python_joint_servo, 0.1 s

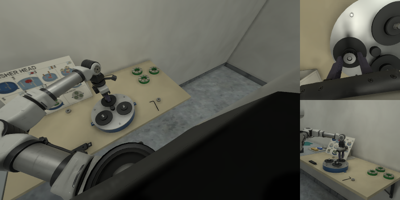R joints -55 98 93 105 83 85 29, 732 18 97, 0 0 -100, -98 -20 0, 40. Torso joints 618. Base. Camera 236 -35 602, 54 -29 -79, -47 -88 0
arm.servo_j([-0.951, 1.713, 1.624, 1.835, 1.448, 1.488, 0.499])
arm.gripper.move(0.040)
torso.move(0.618)
base.move(0.000, 0.000, 0.000)

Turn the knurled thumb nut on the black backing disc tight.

arm.servo_j([-0.948, 1.733, 1.640, 1.831, 1.429, 1.467, 0.050])
